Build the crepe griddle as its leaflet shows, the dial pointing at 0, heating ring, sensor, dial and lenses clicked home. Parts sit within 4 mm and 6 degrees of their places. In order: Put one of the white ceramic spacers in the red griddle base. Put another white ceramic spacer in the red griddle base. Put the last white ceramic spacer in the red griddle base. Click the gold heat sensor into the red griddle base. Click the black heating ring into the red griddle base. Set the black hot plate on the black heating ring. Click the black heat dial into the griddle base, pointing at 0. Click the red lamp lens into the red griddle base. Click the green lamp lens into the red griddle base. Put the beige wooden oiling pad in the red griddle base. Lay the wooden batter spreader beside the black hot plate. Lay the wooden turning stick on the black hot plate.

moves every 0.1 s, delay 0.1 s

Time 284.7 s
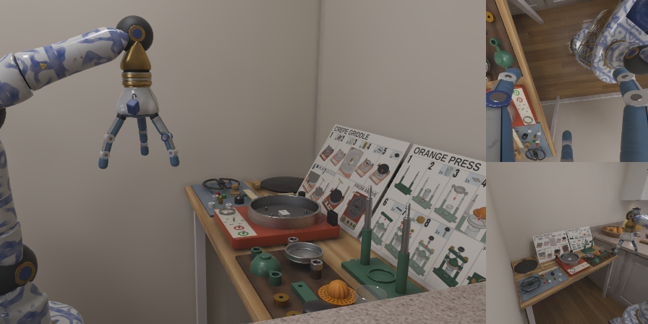C513 R446546468500600501408500538142t500418647i571541647m429541647e378520442

hold
R500499500
R500496500e500496500
R500492500e500491500
R500488500e500487499
R500484500e500484499
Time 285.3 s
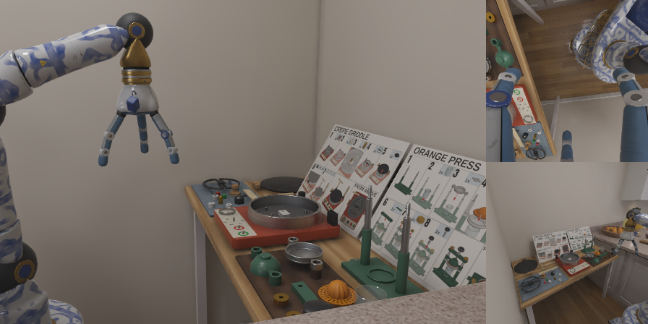C513 R446544468500600501408500538142t500418647i571541647m429541647e378518442

R500480500e500481500
R500477500e501479502
R500474500e501479503
R500476500e501479502
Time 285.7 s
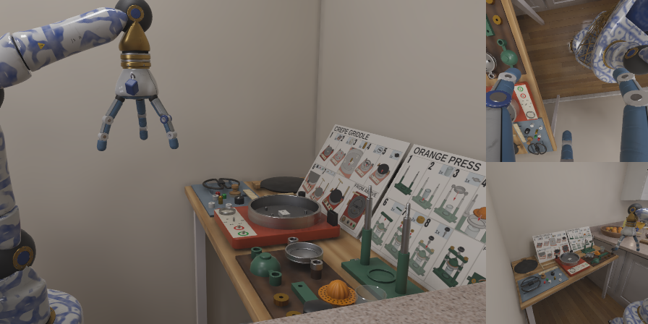C513 R445535468500600501408500538142t500418647i571541647m429541647e378510443

R500480500e500480500
R500481500e500480500
R500480500e500480500
R500479500e500480501
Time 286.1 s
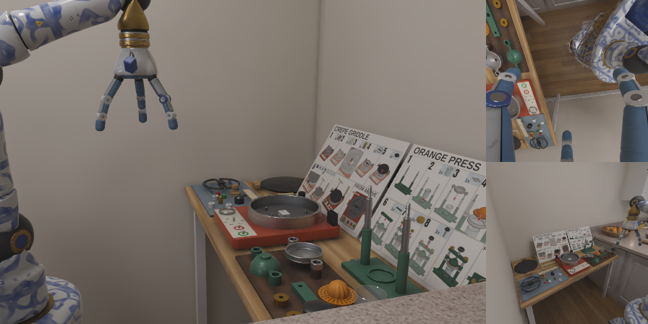C513 R445526468500600501408500538142t500418647i571541647m429541647e378501443

R500480500e500480500
R500480500e500480500
R500480500e500480500
R500479500e501480500
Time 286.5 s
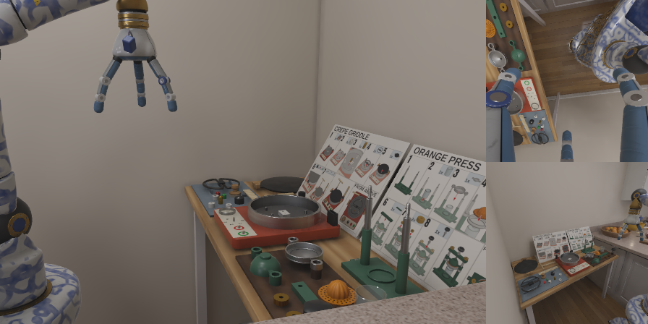C513 R445515468500600501408500538142t500418647i571541647m429541647e378490443

R500480500e500480500
R500481500e500480500
R500481501e500480500
R500480500e500480500
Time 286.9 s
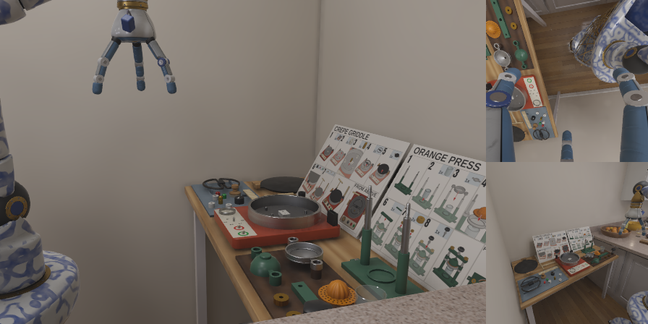C513 R445507468500600501408500538142t500418647i571541647m429541647e378481443

R500480500e500480500
R500481500e500480499
R500480500e500480500
R500480500e500480500
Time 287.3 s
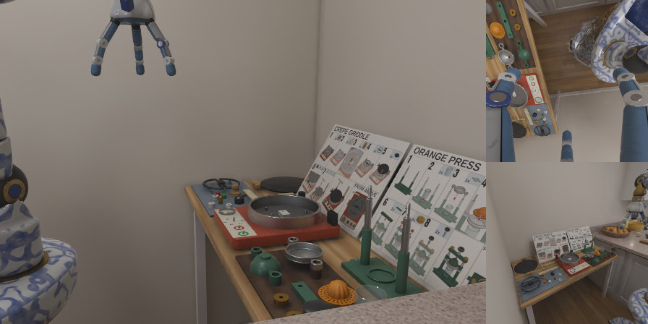C513 R445499468500600501408500538142t500418647i571541647m429541647e378474443

R500480500e500480500
R501480500e500480500
R500480500e500480500
R500481500e500480499
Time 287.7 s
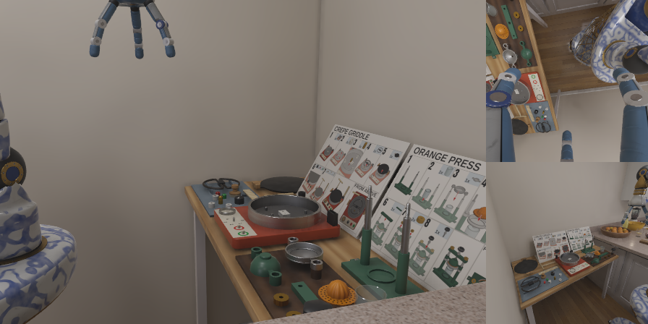C513 R446489468500600501408500538142t500418647i571541647m429541647e378463443

R500480500e500480500
R500480500e500480500
R500480500e500480500
R500479500e500480500
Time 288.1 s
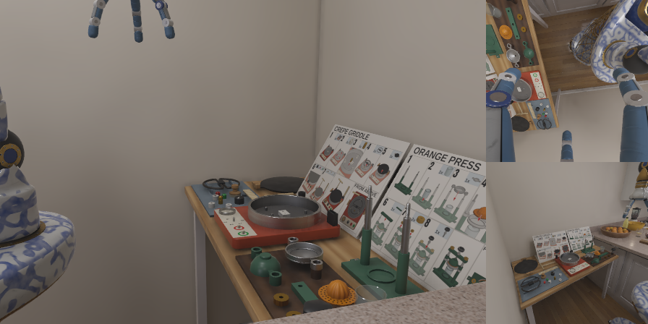C513 R445480468500600501408500538142t500418647i571541647m429541647e378454443

R500479500e500480500
R500482500e499480499
R500486500e498480497
R500490500e499485497
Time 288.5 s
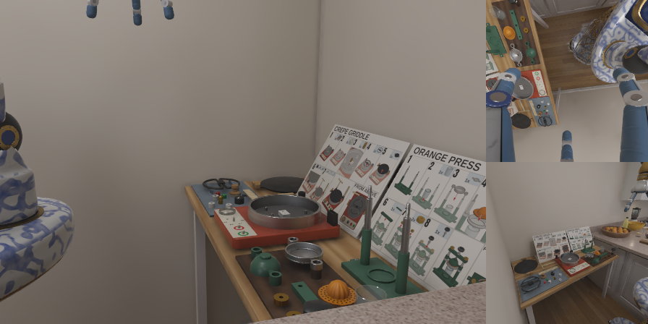C513 R445473468500600501408500538142t500418647i571541647m429541647e378448443

R500493500e500492499
hold
hold
hold
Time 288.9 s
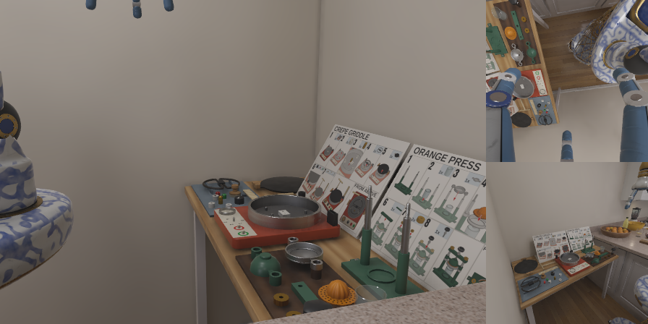C513 R445470468500600501408500538142t500418647i571541647m429541647e378443442

B502501499
B506502495
B512504489
B518506484
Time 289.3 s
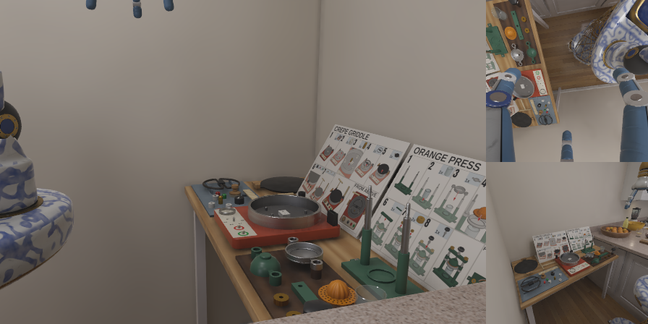C513 R446470469500600501408500539142t500418647i571541647m429541647e378443445

B523508480
B529509476
B534510471
B538512467
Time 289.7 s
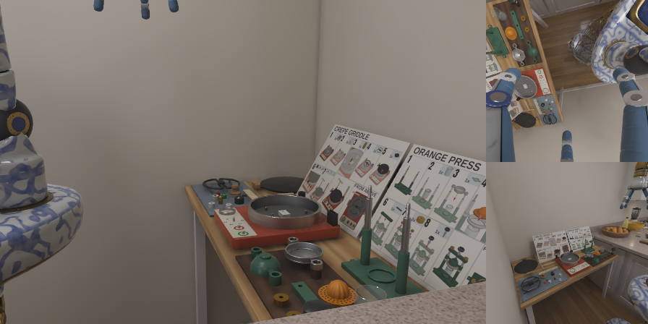C513 R448470474500600501410500544142t500418647i571541647m429541647e379443454

B541513464
B545514461
B547515460
B549515459
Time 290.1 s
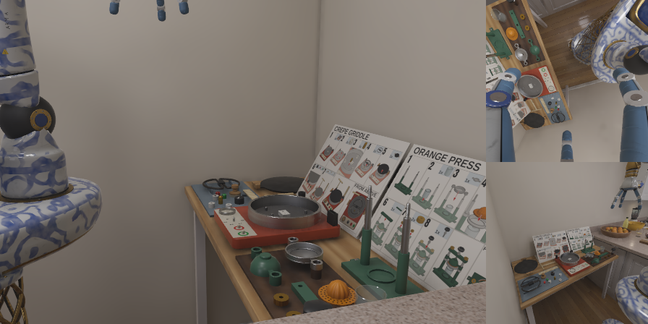C513 R453470485500600501416500554142t500418647i571541647m429541647e383443472

R500500500 B550515458
B550515457
B548515458
B547515460
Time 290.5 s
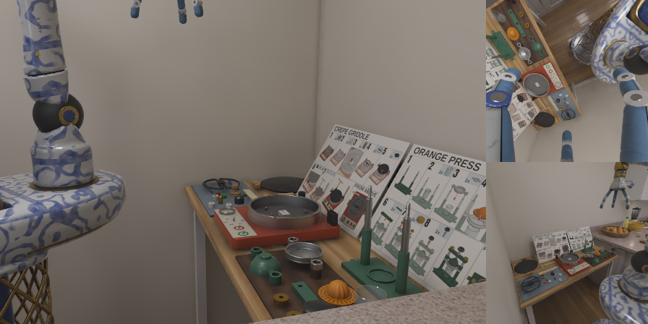C513 R462470496500600501423500564142t500418647i571541647m429541647e389443492

B545514462
B542513464
B538512467
B534511471
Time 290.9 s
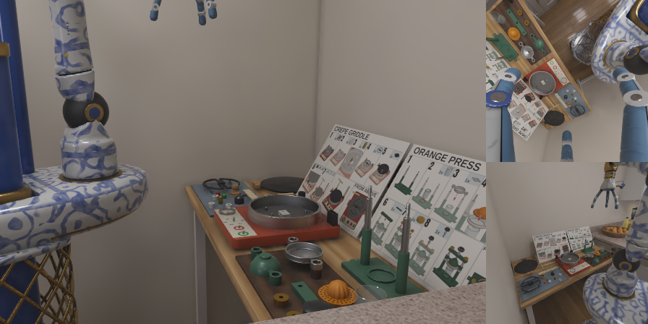C513 R471470507500600501432500574142t500418647i571541647m429541647e400443514

B529509475
B524507479
B518506484
B512504490
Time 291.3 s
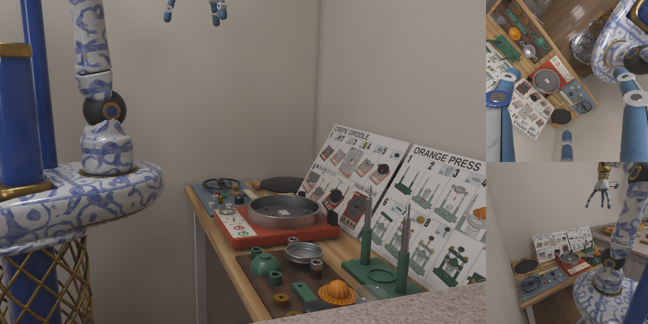C513 R476470512500600501437500578142t500418647i571541647m429541647e405443522

B506502495
hold
hold
hold
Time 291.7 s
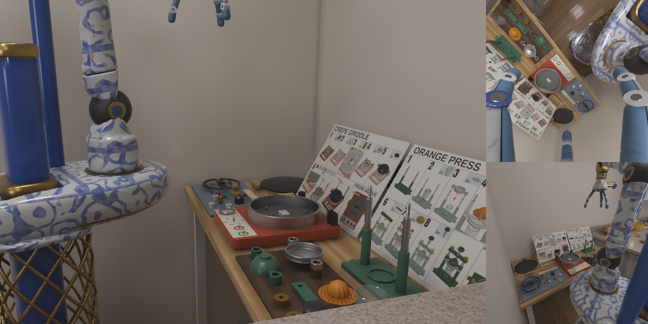C513 R478470513500600501439500579142t500418647i571541647m429541647e407443525

hold
hold
R500503501
R501517509500503499500t500506500i495497500m505497500
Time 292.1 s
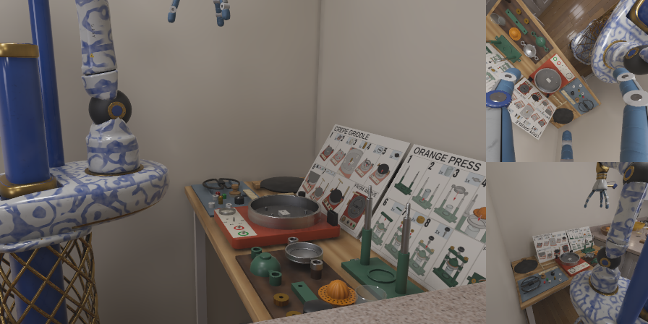C513 R478470513500600501439500579142t500418647i571541647m429541647e406443524

R503532518499506499500t500512500i490494500m510494500
R503543525499508499500t500511500i490494500m510494500
R504550529499509498500t500509499i491495499m509495499
R504552529499510497500t500506500i491495500m509495500
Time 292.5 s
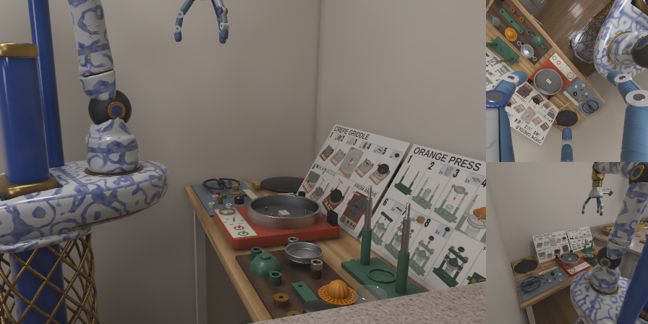C513 R479485521501600499447501585124t500430647i561535647m439535647e400444522

R504552529499510497500t500505500i490495500m510495500
R504552529500509498500t500506500i490494500m510494500
R504552529500509498500t500507500i490494500m510494500
R504552529499510497500t500508500i490494500m510494500
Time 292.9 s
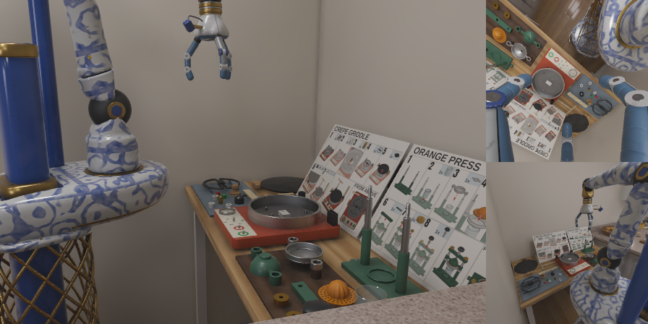C513 R481506533503600497458504591105t500436647i551530647m449530647e399444522

R503552529499510497500t500508500i490494500m510494500
R504553529500510497500t500508500i490494500m510494500
R504553529500510497500t500508500i490494500m510494500
R504552529500509497500t500509500i489494500m511494500
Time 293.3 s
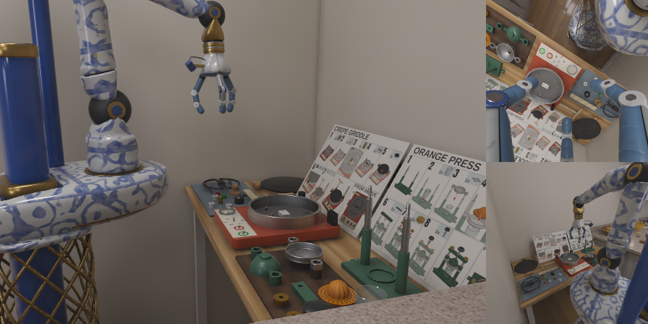C513 R483530545506600494473507596081t500446647i539523647m461523647e406443527

R504552529500509497500t500510500i489494500m511494500
R505553529500510497500t500512500i495497500m505497500
R505553529501510497500t500512500i495497500m505497500
R504552529501509497500t500512500
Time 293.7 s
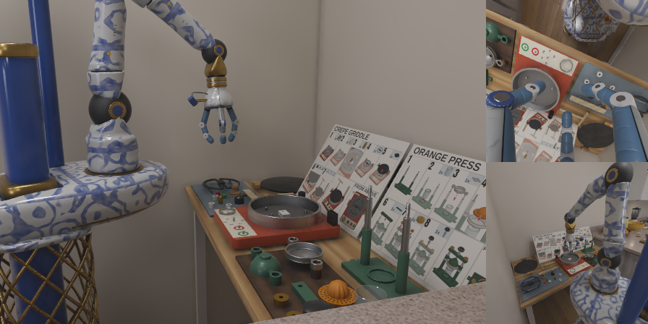C513 R485553558508599491488510599055t500457647i528516647m472516647e420443539

R504552529500509497500t500504499i493496498m507496498
R504553529500510497500t500516495i478487490m522487490
R505553528501510496500t500504500i500501500m500500499
R504554524501509496500t500512497i489494496m511494496
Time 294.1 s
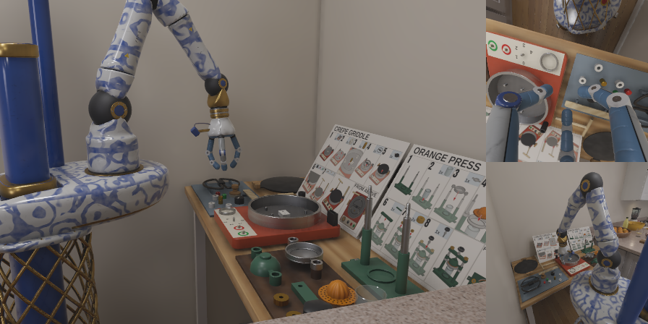C513 R487577571510599489503511599035t500469646i520511645m480511645e437450557

R503552519500508497500t500496503i511507505m489507505
R503543513500507497500
R501531506501505498500t500494502
R501515501
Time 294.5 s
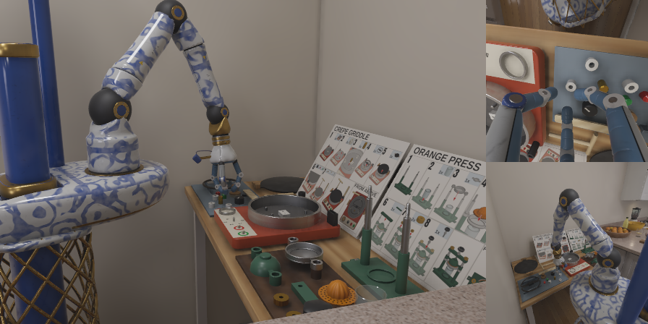C513 R489600580512598487517511598036t500472647i522513646m478513646e449466578

R501504500i502501500m498501500
R500500500500500499500
R500500500
hold
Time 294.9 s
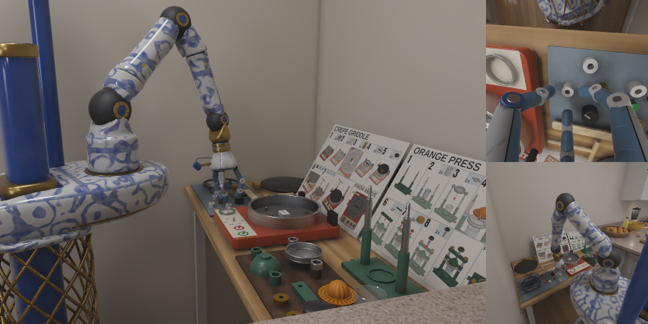C513 R489603580513598487518510598041t500471647i525515647m475515647e450467579

hold
hold
R502512499t500505500i495497500m505497500
R503522498t500511500i490494500m509494500
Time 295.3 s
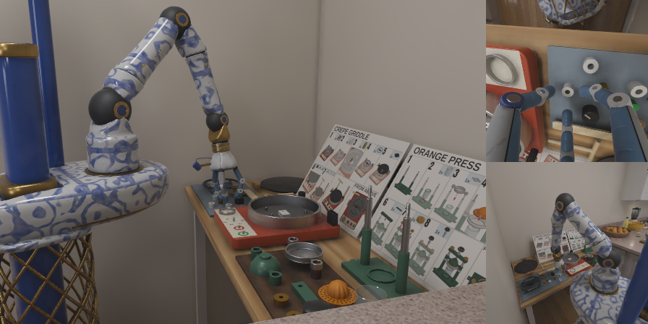C513 R489603580513598487518510598042t500471647i525515647m475515647e450467579

R502517499t500512500i490494500m510494500
R500506500t500511500i490494500m510494500
Rt500503499i495497498m505497498
Rt500505497i492495496m508495496
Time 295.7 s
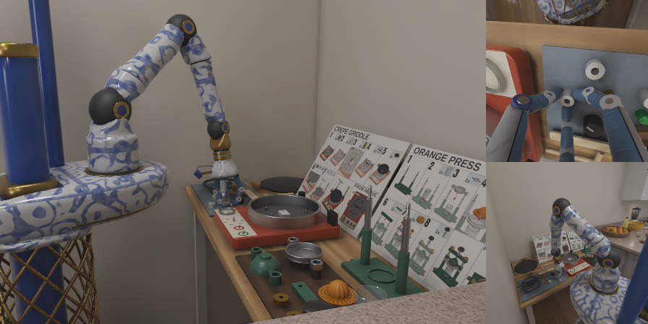C513 R490609579513598487518510598018t500484647i515509647m484509647e453472582

R501499500t500508495i489493493m511493493
R500497500t500508496i490495494m510494494
R500489500t500507497i490495495m510495495
R501480499500501500500
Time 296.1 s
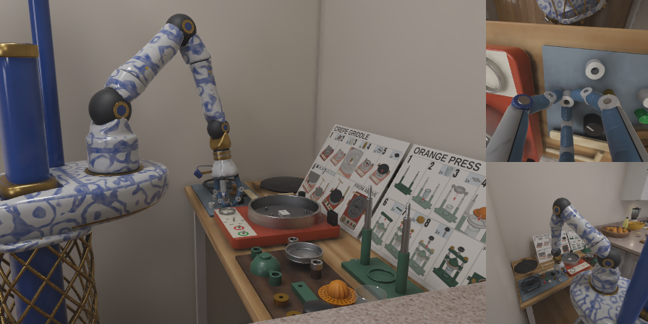C513 R490609579513598487518510598016t500484645i514507646m485508646e453471582

R504471495500508500500
R509467488501515501500
R519471475501520501500
R528478463501522501500
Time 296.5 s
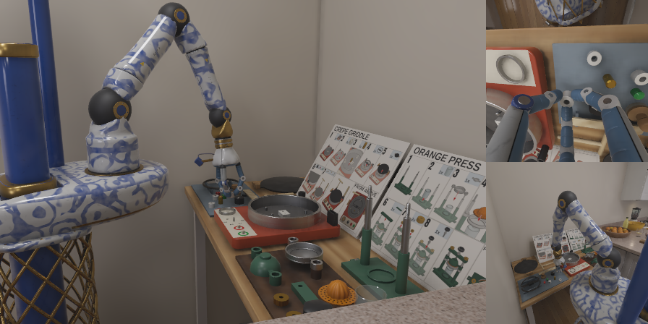C513 R492597577512598487530509595016t500484646i514507646m486508646e449463574

R532487456500522501500
R534493453500521501500
R534496453500520500500
R534496453499520500500e521510486
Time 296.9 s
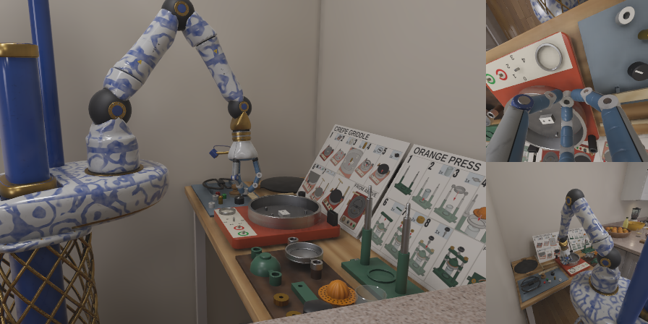C513 R507590556505599485562509578016t500484646i514507646m486508646e458462561

R534497453499520500500e522513487
R534499454499520499500
R531507457498522499500
R526515463498522499500
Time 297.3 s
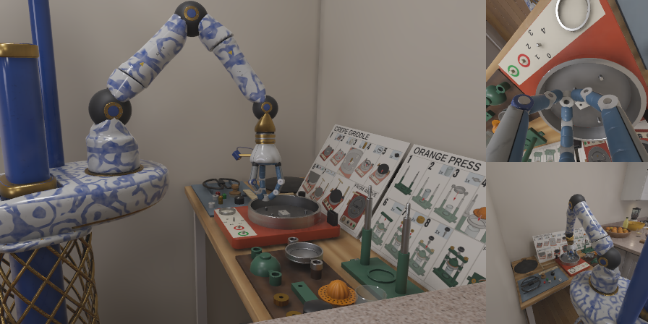C513 R520589537500599484581510558016t500484646i514507646m486508646e466467556

R517521476499517499500i490496495m509494495
R507521489499512499500
R502513497499506499500
hold
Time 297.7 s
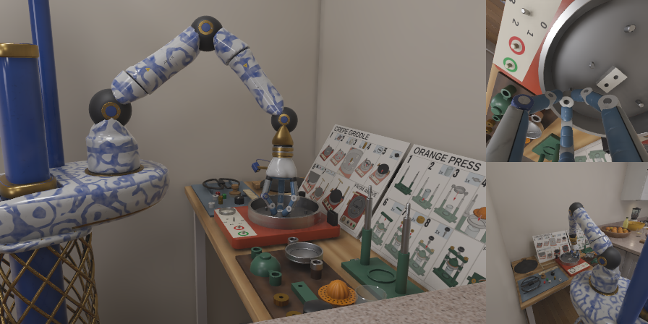C513 R527598526495598482594511533016t500484646i514508646m485508646e477478554

hold
hold
hold
R501501500
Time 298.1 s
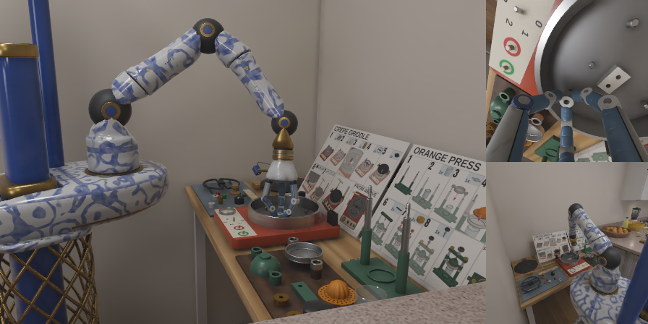C513 R527598526496598482594510533016t500484646i514508646m485508646e477478554

R502503501
R501505501
R500506500
R500507500
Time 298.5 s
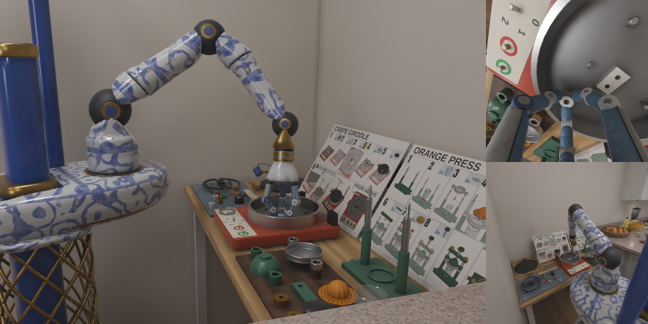C513 R528599526496598482594510533016t500484646i514508646m485508646e477479554

R500507500
R500505500
hold
hold
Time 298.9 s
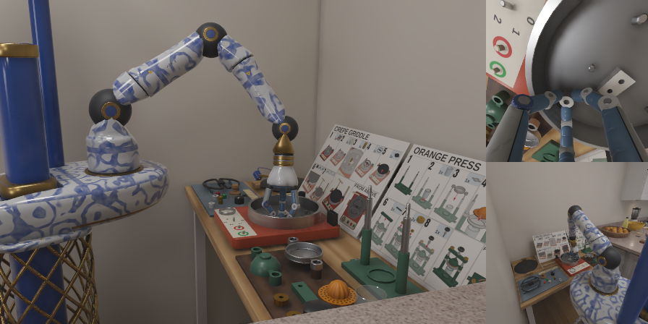C513 R528602526496598482594510533016t500484646i514508646m485508646e479481554

Rt500505498i493497497m507496497
R500501500t500502499i498499499m503498499
Rt500499500i501500500m499500500
R500501500t500499500i501501500m499501500
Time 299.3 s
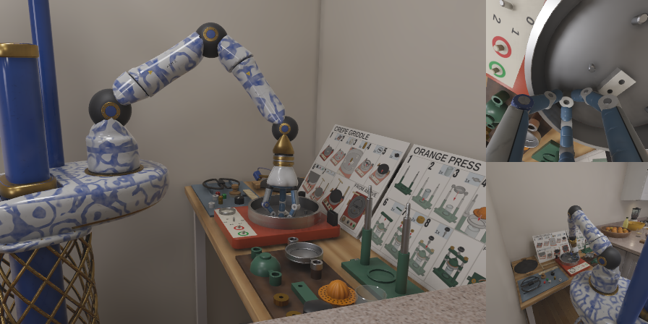C513 R528602526496598482594510533017t500483646i514508646m485508646e479481554

R500500500t500498500i502501500m499501500
R499497500t500498500i503502501m498501500
R500490500t500494500i506504501m495503500
R499482501t500491500i509506500m492505500
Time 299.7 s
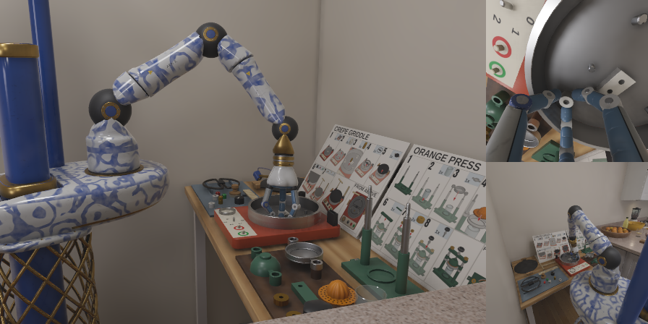C513 R528601526496598482594510533022t500481646i516509646m483509646e478480554

R495474506502499501500t500492500i508505500
R488470512504498502500
R477477524504497503500t500497500m498502500
R468488535505497504500
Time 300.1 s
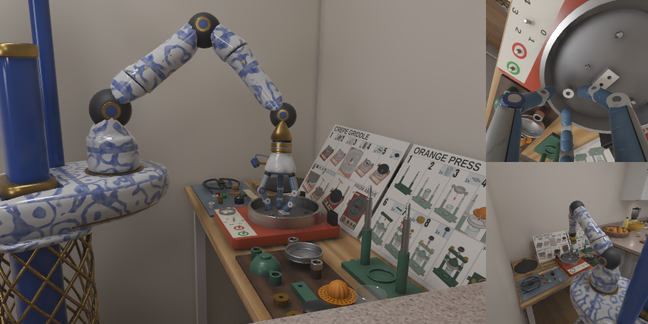C513 R525592529495599485593510535039t500473646i524514646m476513646e472473553

R463497540505497503500
R461502540505497503500
R461503541505497503500
R462504541505497503500
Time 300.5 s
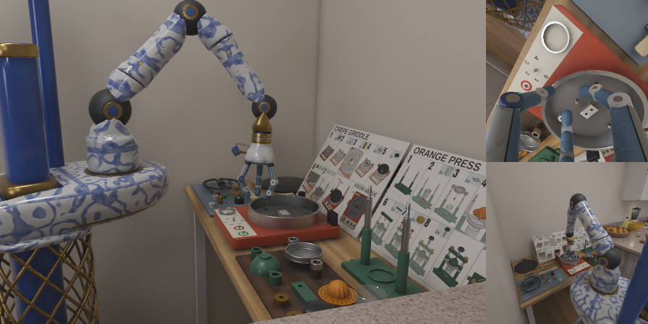C513 R510589546492599492591511540042t500471646i525514646m475514646e463465556

R462504541505497503500
R462504541505497503500
R462505540505497503500
R463507539505497503500e490498512
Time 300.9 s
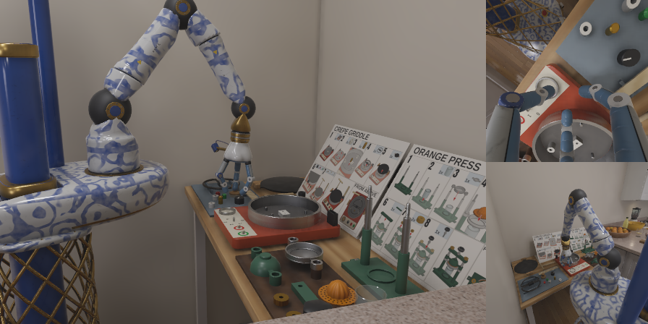C513 R493591564489599498588511545042t500471646i525515646m475514646e456461560

R465514536505496503500
R470521531506496503500
R482524519505498502500
R492522509504499502500
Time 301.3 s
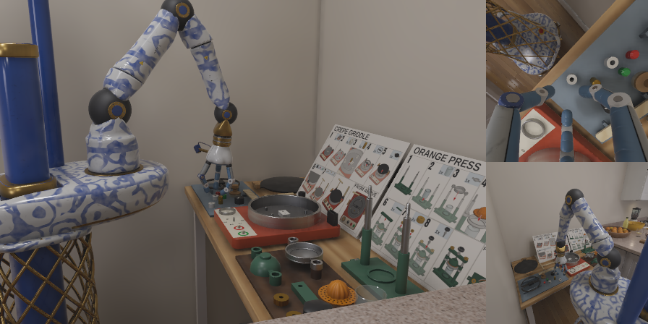C513 R478597581485599504585511551042t500471646i525515646m475515646e455462566

R497513503502499501500
hold
hold
hold
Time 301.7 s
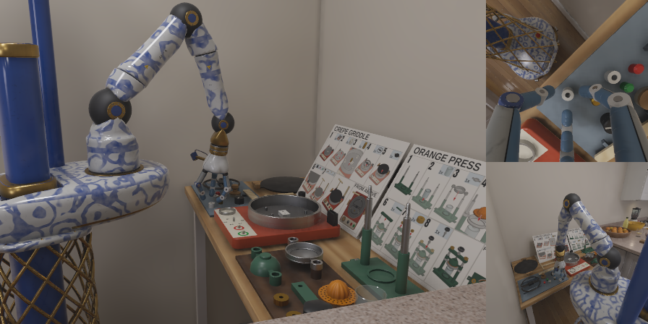C513 R475603583483598507584511553042t500471646i525515646m475515646e459466566

hold
hold
R501511500t500504500i496498500m504497500
R502520501t500510500i491495500m509495500
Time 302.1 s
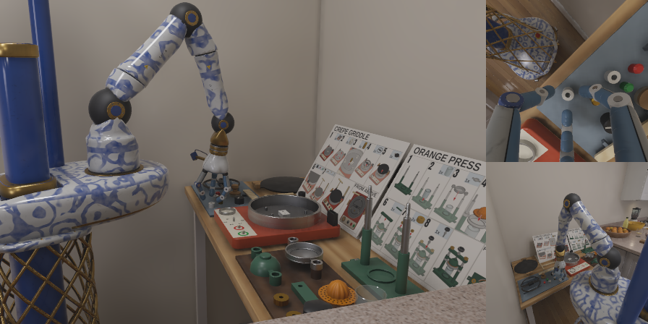C513 R475604583484598507584510553042t500471646i525515646m475514646e461467567

R501515501t500511500i490494500m510494500
R500506500t500511500i490494500m510494500
Rt500501500i498499499m502499499
Rt500504498i494497497m506497497
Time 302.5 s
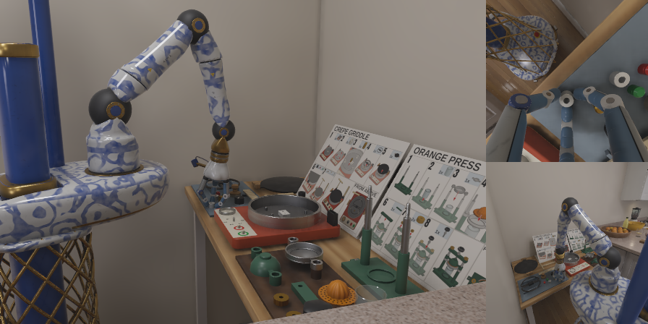C513 R476609583483598507584510553021t500482646i516509647m484509647e464471567

R500499500t500506497i491495495m509495495
R500496500t500508497i490494495m511494495
R500488500
R501481499m509495496
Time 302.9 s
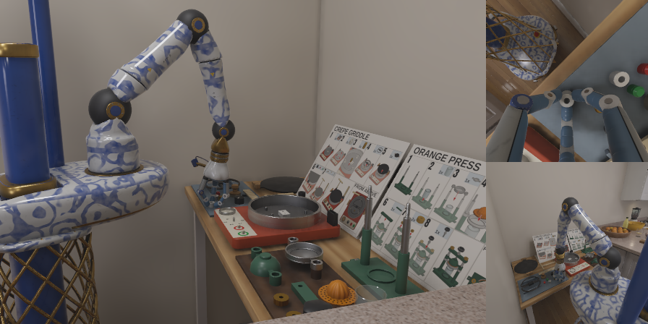C513 R476608583484598507584510553017t500483646i514508645m486508646e462469567

R509476493500503500500
R520475487500506500500
R532478480500507500500
R540481475500508500500
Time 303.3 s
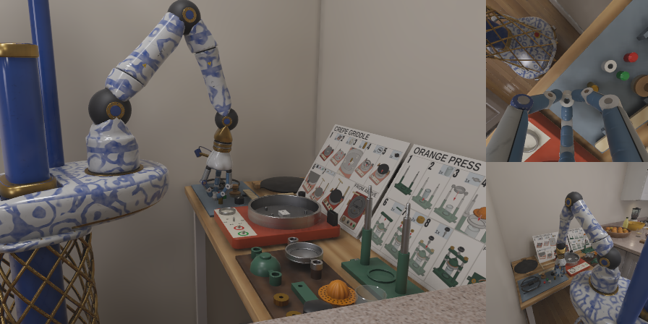C513 R482597579484598508587510548017t500483646i514508645m486508646e458463561

R544484472500508500500
R546487471500508500500
R546489471499508500500
R545492471499508500500
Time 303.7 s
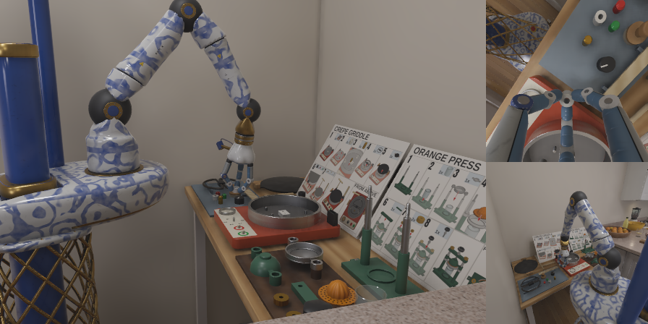C513 R502590567485598511593510536016t500483646i514508645m486508646e464465555

R542503473500509500500
R536515477500509500500
R522521486500508499500
R509521494500505499500
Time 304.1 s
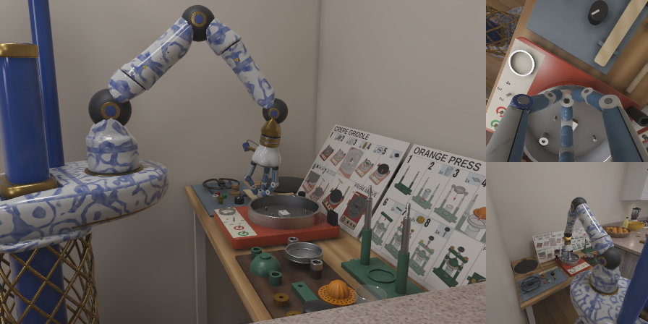C513 R519593556486598512596511524016t500483646i514508645m486508646e473473551

R502513499500502499500
hold
R499500500
hold
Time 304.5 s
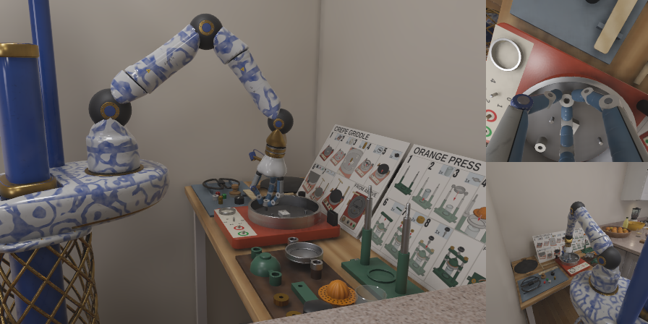C513 R520598555487598513597511521016t500483646i514508645m486508646e475475551

hold
R500501500
R501502499
R501504499
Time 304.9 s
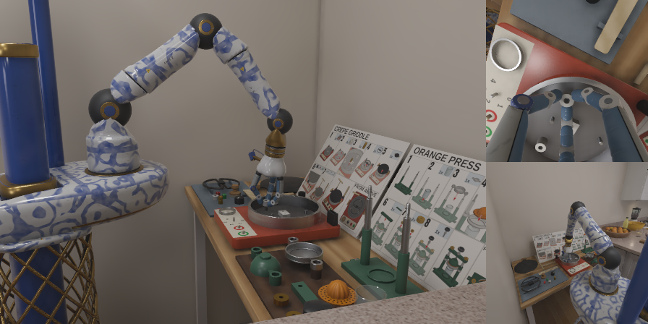C513 R520598555487598513597510521016t500483646i514508645m486508646e475475551

R500506500e502504504
R500507500
R500507500
hold
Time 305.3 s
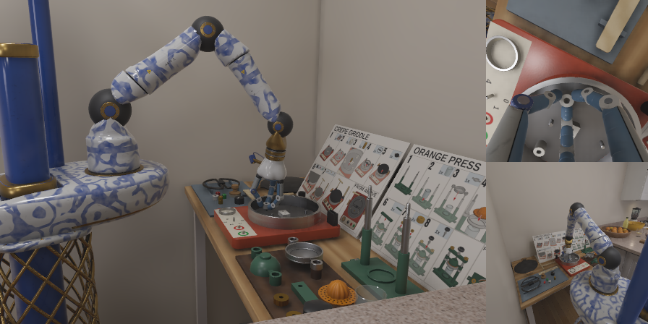C513 R520601555487598513597510521016t500483646i514508645m486508646e477477552

hold
R500500500
hold
Rt500505498i493496497m507496496
